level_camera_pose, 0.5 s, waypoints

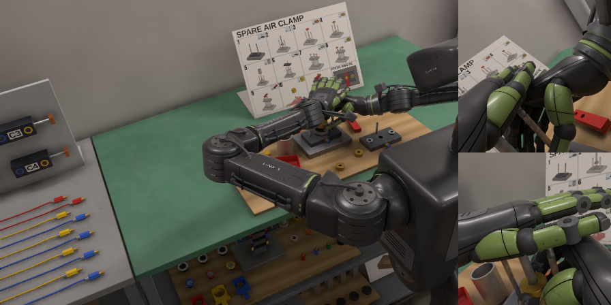R 178 819 1113, -80 52 -30, -47 -24 85, 27, tips 15 25 124, 21 63 124, 3 72 125, -12 65 122, -27 67 110. L 209 807 1141, 22 87 45, -31 50 -81, 29, tips 56 -104 74, 27 -143 97, 4 -153 102, -17 -145 97, -40 -123 85. Base. Camera 910, -8 63 77, 99 12 0
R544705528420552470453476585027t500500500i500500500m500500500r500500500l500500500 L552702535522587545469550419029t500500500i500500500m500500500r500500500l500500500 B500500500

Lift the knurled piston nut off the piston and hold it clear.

R544704529425552459442476578013t499511497m500494499r499499499 L553707535524586545471551419029
